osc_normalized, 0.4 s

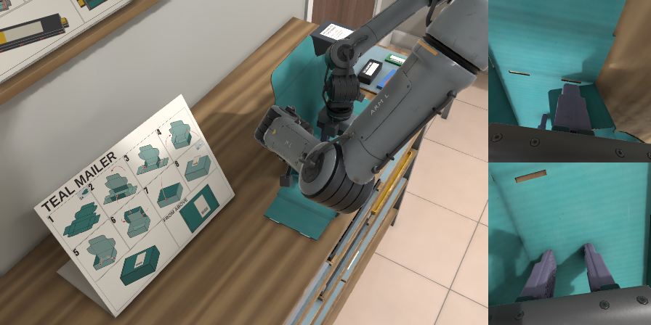R 337 -48 865, 0 0 -100, -100 1 0, 40. L 349 105 899, 0 -36 -93, 100 0 0, 0. Base. Camera -25 941 1872, 38 -58 -72, -84 -55 -1

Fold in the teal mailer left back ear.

[0.000, 0.000, 0.000, 0.000, 0.000, 0.000, 0.14, 0.103, -0.337, -0.085, 0.066, -0.007, 0.001, 0.99, 0.000, 0.000, 0.000]
